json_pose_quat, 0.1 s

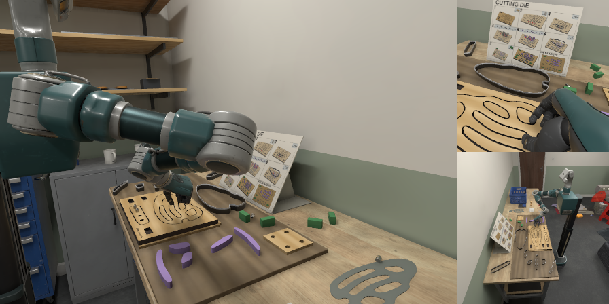R 363 64 96, 2 51 -86, 100 -5 -1, 10, tips 15 29 124, 15 64 125, 6 44 74, -10 40 66, -21 39 59. Base. Camera 108 -782 416, 46 87 -19, 88 -48 -5
{"arm": {"position": [0.363, 0.064, 0.096], "rotation": [0.185, -0.699, -0.663, -0.191], "gripper": 0.010, "thumb": [0.015, 0.029, 0.124], "index": [0.015, 0.064, 0.125], "middle": [0.006, 0.044, 0.074], "ring": [-0.010, 0.040, 0.066], "little": [-0.021, 0.039, 0.059]}, "base": [0.000, 0.000, 0.000]}

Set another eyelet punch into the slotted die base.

{"arm": {"position": [0.404, 0.011, 0.097], "rotation": [0.152, -0.744, -0.625, -0.178], "index": [0.015, 0.065, 0.125]}}
